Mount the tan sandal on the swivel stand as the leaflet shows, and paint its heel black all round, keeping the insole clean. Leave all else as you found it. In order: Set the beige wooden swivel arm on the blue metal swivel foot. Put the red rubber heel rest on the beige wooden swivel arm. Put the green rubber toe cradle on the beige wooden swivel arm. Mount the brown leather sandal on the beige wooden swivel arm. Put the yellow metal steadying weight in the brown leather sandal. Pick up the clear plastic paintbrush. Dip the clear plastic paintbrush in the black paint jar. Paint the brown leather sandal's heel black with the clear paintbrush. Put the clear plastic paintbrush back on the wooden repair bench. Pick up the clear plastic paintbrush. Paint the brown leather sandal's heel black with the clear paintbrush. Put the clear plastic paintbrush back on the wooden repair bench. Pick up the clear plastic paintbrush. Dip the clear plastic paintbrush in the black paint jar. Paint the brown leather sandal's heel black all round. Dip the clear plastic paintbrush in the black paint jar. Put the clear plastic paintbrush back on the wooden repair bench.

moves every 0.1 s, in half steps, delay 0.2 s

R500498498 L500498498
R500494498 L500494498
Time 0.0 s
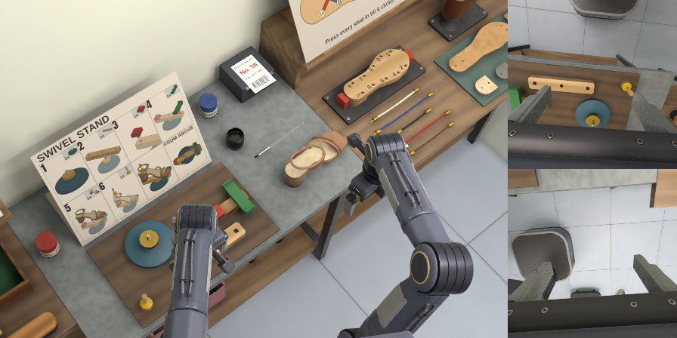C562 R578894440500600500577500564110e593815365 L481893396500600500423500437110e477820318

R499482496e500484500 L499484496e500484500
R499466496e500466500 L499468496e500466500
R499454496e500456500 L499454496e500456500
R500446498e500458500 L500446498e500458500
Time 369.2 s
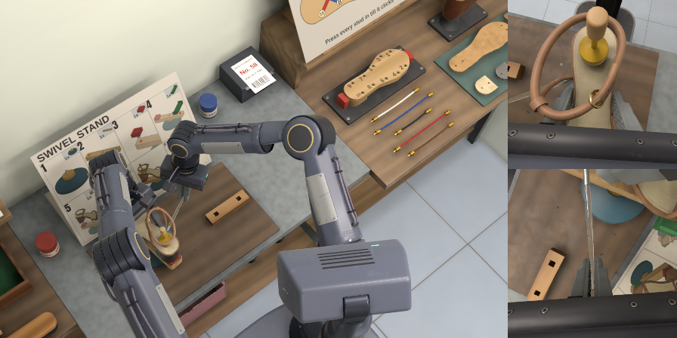C562 R468927454494599484405500531004e539834445 L450923426537586466432500426051e445837377

R513502508
R511500504
R510500502
R510500502
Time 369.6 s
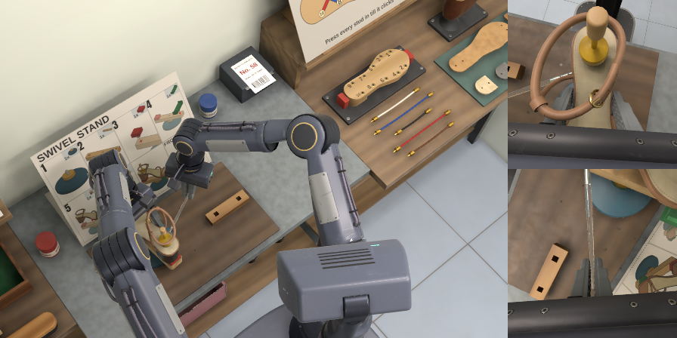C562 R470928456494599484405500531005e541834445 L450923426537586466432500426051e445837377

R511500504
R511500504
R509502503
R507502505
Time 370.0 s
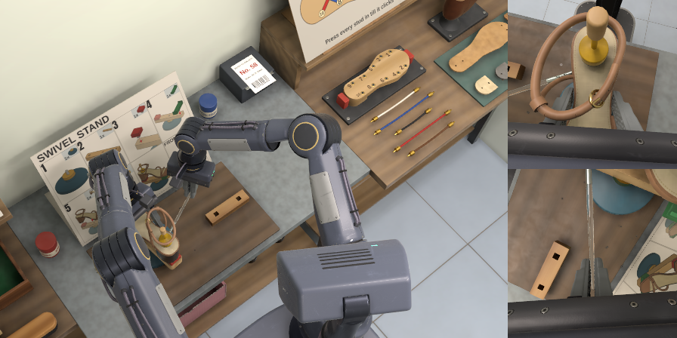C562 R472928457494599484405500531005e542834446 L450923426537586466432500426051e445837377

R494500515
R477500520
R463506493
R460510462
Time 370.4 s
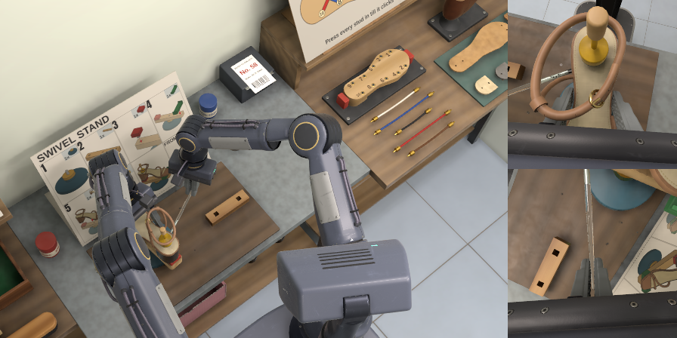C562 R472928459495599484405500530004e541835446 L450923426537586466432500426051e445837377

R488506457
R516502473
R527500494
R522500501
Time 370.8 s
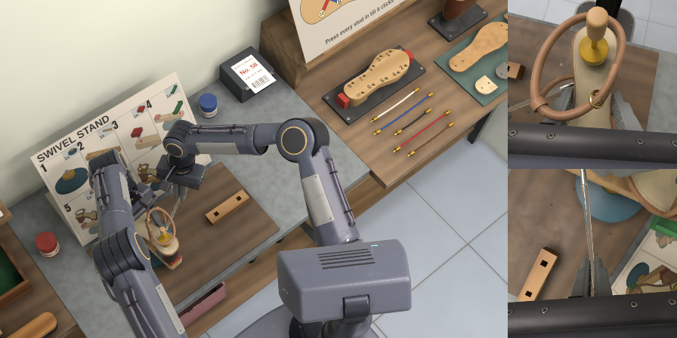C562 R465930455495599484404500528004e536837445 L449923426538586466432501426051e445837377

R517500508
R517502508
R513502506
R511502504
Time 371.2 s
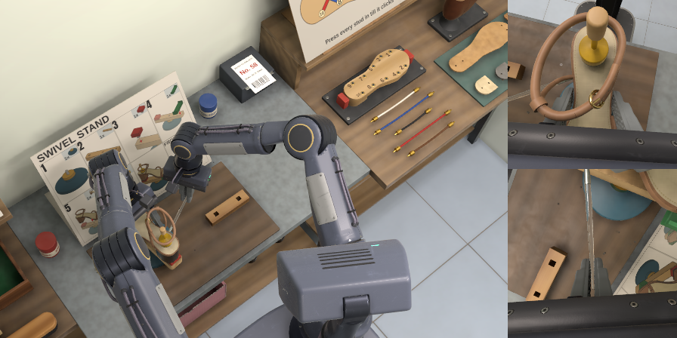C562 R469930455494599484405500531005e539835445 L450923426537586466432500426051e445837377

R509502505
R509500503
R508500501
R509500503
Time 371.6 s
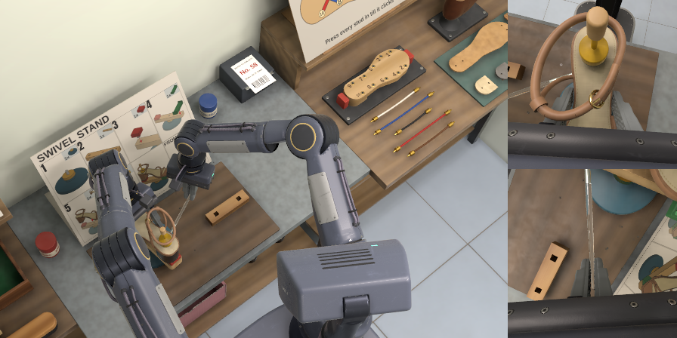C562 R471930457495599484405500531005e540835446 L450923426537586466432500426051e445837377

R510502502
R507500505
R492500515
R476500516
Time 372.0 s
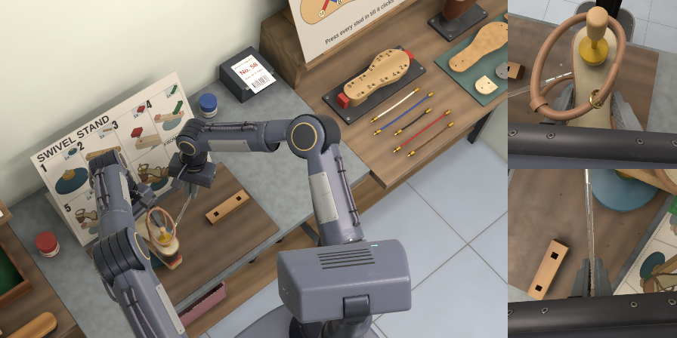C562 R472931458495599484405500531005e541835446 L450923426537586466432500426051e445837377

R462506491
R460510462
R486508460
R517502475
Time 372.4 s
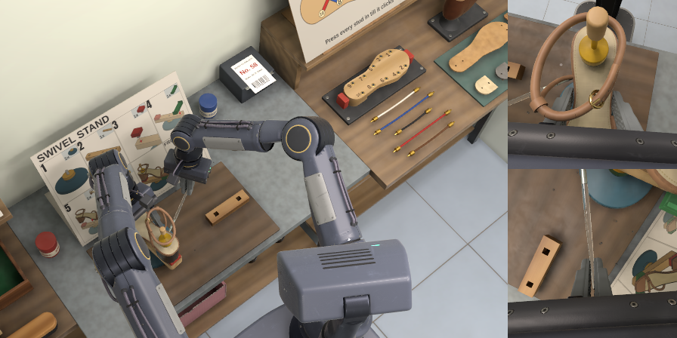C562 R468931460495598483404500529004e537838446 L450923426537586466432500426051e445837377

R527500492
R522500501
R519502507
R518502509
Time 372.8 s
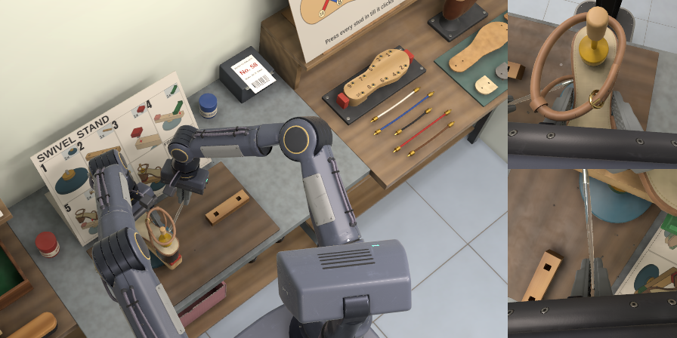C562 R467933454495599484405500530004e537836445 L450923426537586466432500426051e445837377

R513502508
R511500504
R509500503
R509500505
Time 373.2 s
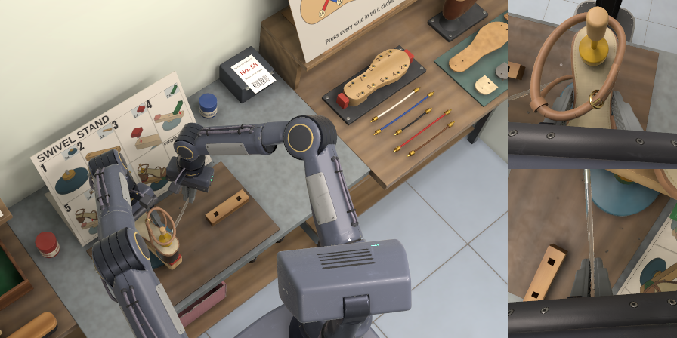C562 R471933456494599484405500531005e539836446 L450923426537586466432500426051e445837377

R511500504
R510500502
R511500504
R507502507
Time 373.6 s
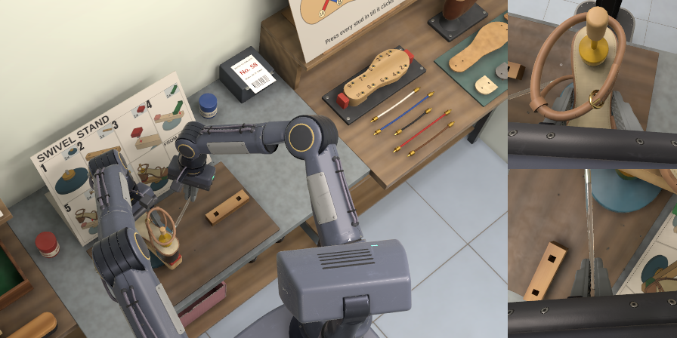C562 R471933457494599484405500531005e540836446 L450923426537586466432500426051e445837377

R492500515
R482496525500496502500
R492486529504500512500e516510510
R515476534508504525500
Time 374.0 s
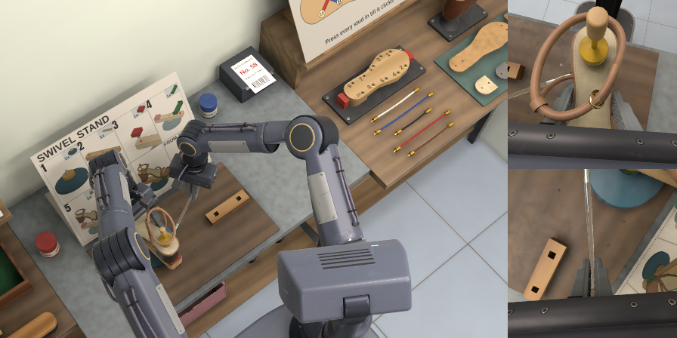C562 R472934460495599484405500530004e540838447 L450923426537586466432500426051e445837377

R535474547515508546500
R543476556517512560500
R533482542513510547500
R513490516505504521500
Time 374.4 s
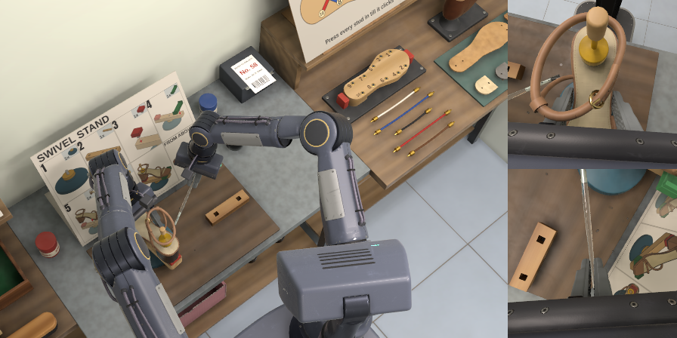C562 R474930468477597490407481531004e552836449 L450923426537586466432500426051e445837377

hold
hold
hold
R474496461490492463500
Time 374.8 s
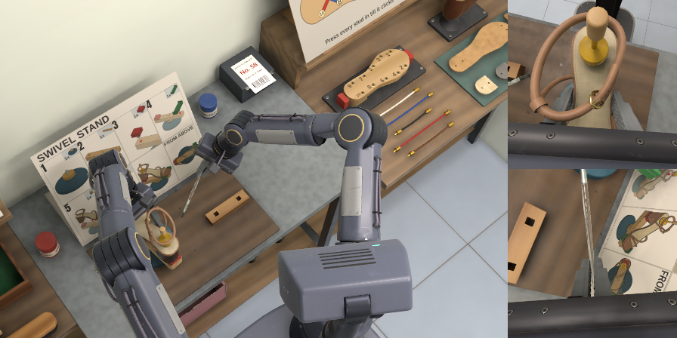C562 R478928473456590497415460533004e566835450 L449923426537586466432500426051e445837377

R448488425480486432500
R432482411485490440500
R445486419493496465500
R479490442498498484500
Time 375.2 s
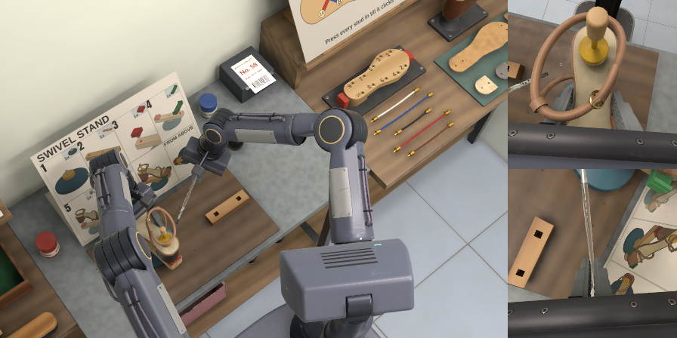C562 R472927466479597488406483531004e550834448 L449923426537586466432500426051e445837377

R514492470
R527496492
R522498499
R517500506
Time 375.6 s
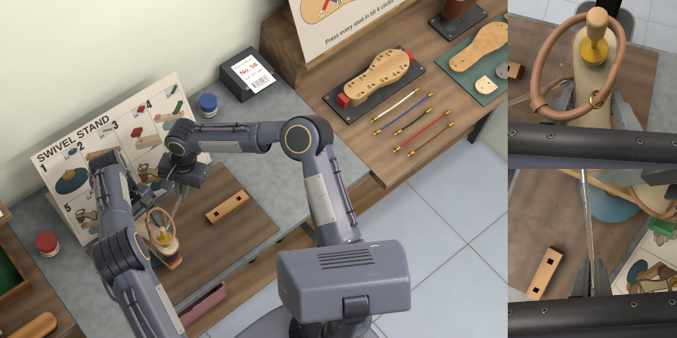C562 R466925455495599485404500529004e538832444 L449923426537586466432501426051e445837377

R516502510
R513502508
R511500504
R510500502
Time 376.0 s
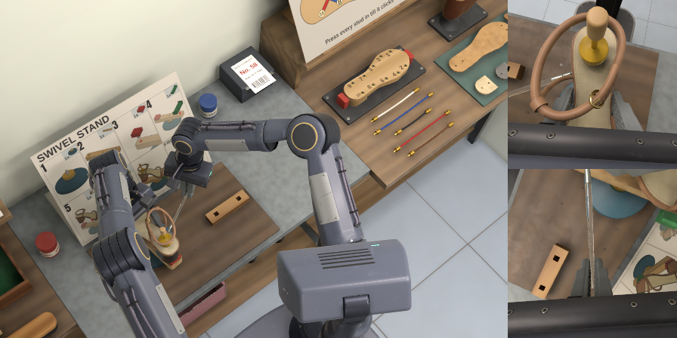C562 R470925456494599485405500531005e541832444 L450923426537586466432500426051e445837377

R510500502
R509500505
R509500505
R509500503
